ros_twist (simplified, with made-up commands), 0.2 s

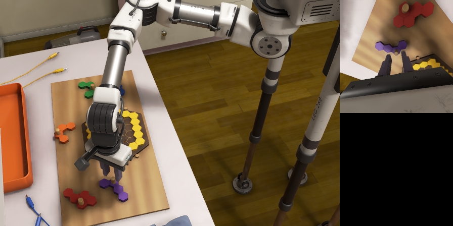R 723 189 820, 1 0 -100, 78 -63 0, 28. Base. Camera 705 844 1766, -14 -66 -74, -98 21 0

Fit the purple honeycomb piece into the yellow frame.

twist: {linear: {x: 0.000, y: 0.000, z: -0.030}, angular: {x: 0.00, y: 0.00, z: 0.00}}
gripper: {position: 0.028}
cmd_vel: {linear: {x: 0.000, y: 0.000}, angular: {z: 0.00}}
